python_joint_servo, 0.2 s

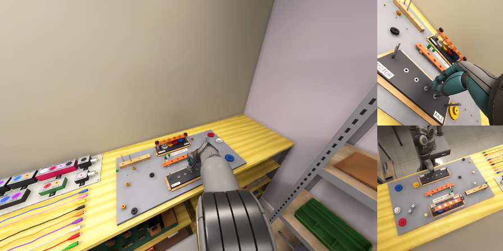R joints 58 -14 34 135 48 30 -60, 407 -77 86, 0 0 -100, 100 2 0, 0, tips 13 33 104, 20 41 105, 5 41 105. Torso joints 508. Base. Camera 19 121 625, 76 -35 -55, -42 -91 0
arm.servo_j([1.005, -0.247, 0.593, 2.360, 0.834, 0.516, -1.047])
arm.gripper.move(0.000)
arm.move_thumb(0.013, 0.033, 0.104)
arm.move_index(0.020, 0.041, 0.105)
arm.move_middle(0.005, 0.041, 0.105)
torso.move(0.508)
base.move(0.000, 0.000, 0.000)

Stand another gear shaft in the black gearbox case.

arm.servo_j([1.013, -0.212, 0.607, 2.335, 0.810, 0.500, -1.030])
arm.move_thumb(0.013, 0.034, 0.103)
arm.move_index(0.019, 0.040, 0.105)
arm.move_middle(0.005, 0.042, 0.104)
base.move(0.000, 0.000, -0.001)
